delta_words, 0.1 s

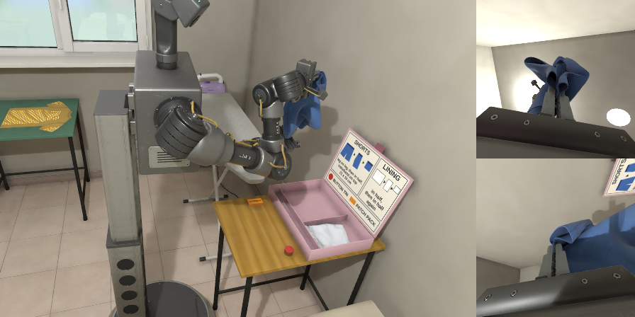R 290 346 1128, 55 3 83, -2 100 -3, 4. L 274 574 1204, 25 -91 -34, -49 -42 77, 5. Base. Camera 1049, 5 53 85, 100 -9 0

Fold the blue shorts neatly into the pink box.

R right 4 down 11 near 9 cw 2 close 1 L left 6 up 4 away 15 tipaway 7 tipleft 4 close 2 B500500500
